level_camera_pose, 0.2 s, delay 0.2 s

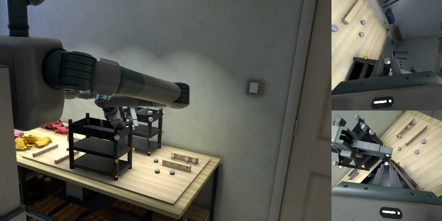R -191 484 1418, 28 73 62, 32 54 -78, 20. L -136 485 1443, 29 53 -80, 18 -85 -50, 23. Base. Camera 1511, 1 26 97, 100 -5 0
R452621605528573562532554422020 L466621611529553420518415450023 B500500500

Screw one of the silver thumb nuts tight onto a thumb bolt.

R452621605528572563532555423035 L466621610528553420518415450034
